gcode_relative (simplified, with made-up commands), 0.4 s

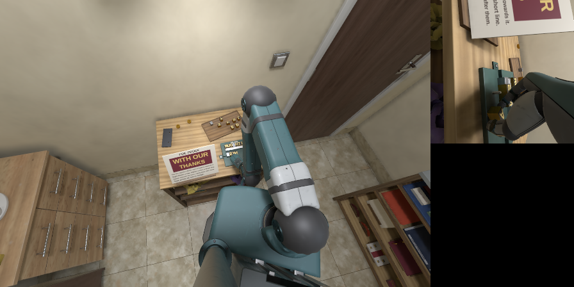R 380 140 30, 44 -24 -86, 52 85 3, 15, tips 16 26 125, 15 67 126, 6 45 64. Base. Head 14 63. Camera 1 189 950, 44 11 -89, 24 -97 0

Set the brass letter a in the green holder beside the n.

G91 G1 X0.8 Y-0.9 Z5.2 A10.5 B16.7 C-20.7 S18.8
M100 (thumb) -0.5 1.9 0.0
M100 (index) -0.1 -2.1 0.2
M100 (middle) 0.0 -1.7 7.0
